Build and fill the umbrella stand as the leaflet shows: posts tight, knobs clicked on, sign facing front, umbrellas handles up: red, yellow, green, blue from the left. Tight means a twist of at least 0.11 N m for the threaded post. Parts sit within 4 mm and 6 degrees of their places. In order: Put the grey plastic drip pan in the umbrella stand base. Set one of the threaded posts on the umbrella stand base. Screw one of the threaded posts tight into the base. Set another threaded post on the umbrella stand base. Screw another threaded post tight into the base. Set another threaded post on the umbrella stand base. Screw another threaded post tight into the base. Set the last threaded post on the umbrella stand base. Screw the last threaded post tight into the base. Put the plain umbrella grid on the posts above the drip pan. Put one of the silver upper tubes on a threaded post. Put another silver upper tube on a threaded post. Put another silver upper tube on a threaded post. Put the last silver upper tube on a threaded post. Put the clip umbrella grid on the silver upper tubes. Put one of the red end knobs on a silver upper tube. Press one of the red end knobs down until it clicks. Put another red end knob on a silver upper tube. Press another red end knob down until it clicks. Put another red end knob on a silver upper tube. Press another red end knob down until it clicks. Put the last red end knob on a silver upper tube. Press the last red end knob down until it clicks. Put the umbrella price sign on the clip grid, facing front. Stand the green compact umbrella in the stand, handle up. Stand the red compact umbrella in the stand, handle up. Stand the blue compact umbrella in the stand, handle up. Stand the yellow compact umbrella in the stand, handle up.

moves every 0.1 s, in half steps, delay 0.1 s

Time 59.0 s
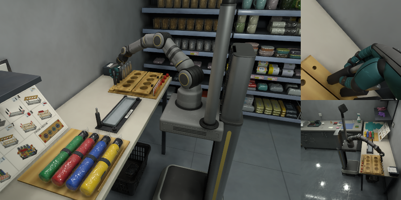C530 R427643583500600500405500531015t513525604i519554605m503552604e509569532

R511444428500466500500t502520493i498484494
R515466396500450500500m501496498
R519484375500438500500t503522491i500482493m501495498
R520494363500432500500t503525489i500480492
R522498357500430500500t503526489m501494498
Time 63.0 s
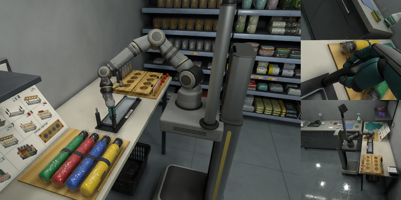C530 R445644459501600498521497402014t513526604i522553605m504552604e500563514

R499510498
R500510500
R499514502t503525489i500480492
R499516502
R499518502t499526489i502481493m500497499
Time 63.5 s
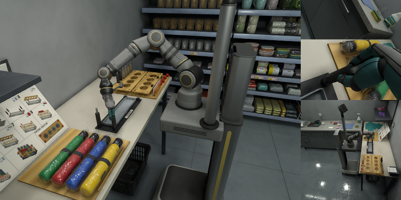C530 R444645459500600497522497402014t518526604i515554605m504550603e499564514

R501518502
Rt498526489m500496498
R501518502500500500500
hold
hold
hold
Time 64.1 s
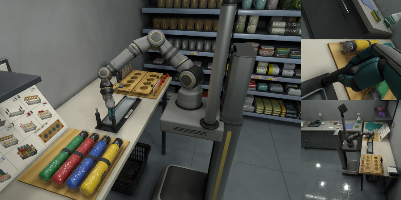C530 R444645459500600497521497402014t518526604i516555605m503550603e499564515

R499510504
R499500504
R497492503
R499488504
R499488502
hold
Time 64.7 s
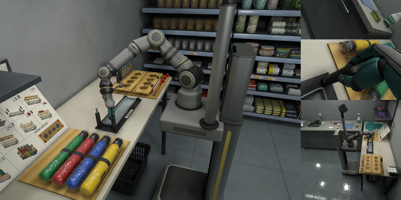C530 R444644459500600497521497402014t517527604i517555605m503551604e500564515

hold
hold
R499498502
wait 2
R501502502
R501506502
R500508500
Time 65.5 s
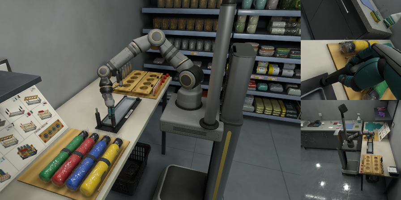C530 R444643459500600497522497402014t516527604i517555605m503551604e500563514

R498510499
R499508498
R499508498t501525489
R500510500
R499510502
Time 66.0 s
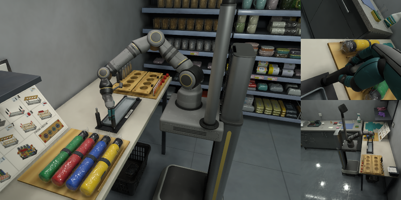C530 R444645459500600497522497402014t516527604i517555605m503551604e499564514

R501510502
R501508502
hold
hold
R499506502500540500500
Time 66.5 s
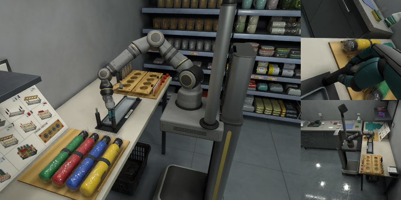C530 R444646459500600497522497402014t517526604i517555605m503550603e499565515

R500504500500580500500t501523490i500481493
R502504501500618500500
R502504501500630500500t500517494i500486496m501497499
R501506502500602500500t500506498i500496499m500499500
R501506502500560500500t500501500i499501500m500501500
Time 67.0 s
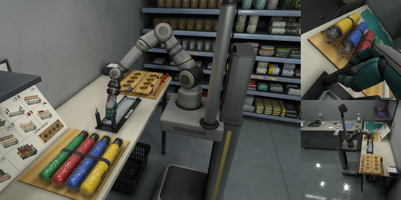C530 R444646459498600498462497408015t517525604i517554605m503550603e508556514

Rt500500499i499502500m500502500
Rt500499500i499503500m500503500
Ri500503500m500503500
Rt500496500i500505500m500506501
Rt498495500i501503500m500506501
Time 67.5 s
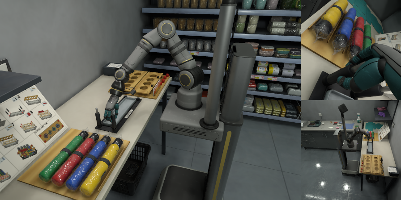C530 R444647459498600498446498416021t517523604i517558605m503553603e512552511

Rt497495501m500505502
Rt497498501m500504501
R499498502502492501500
R499490496512454495500t498500500
R498484491521408491500
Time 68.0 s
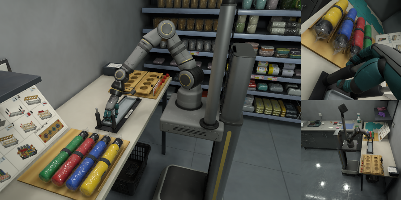C530 R444647459498600499448498414030t514518605i517561605m503560605e512552511

R500486492531374492500
R503494497534358497500
R504498501534352503500
R506500502532350511500
R505500503529350516500
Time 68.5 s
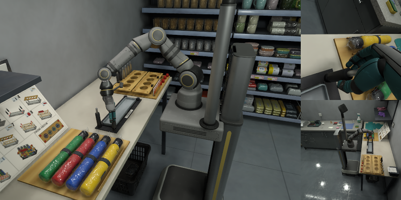C530 R445645458492598517534518408030t513518604i517561605m503561605e500559507

R505500503524358519500t500503500i500497500m500498500
R503498503517398515500t500505500i500495500m500496500
R502498501508442508500t500505500i500495500m500496500
Rt500505500m500496500
Rt500504500i500500499m500496500
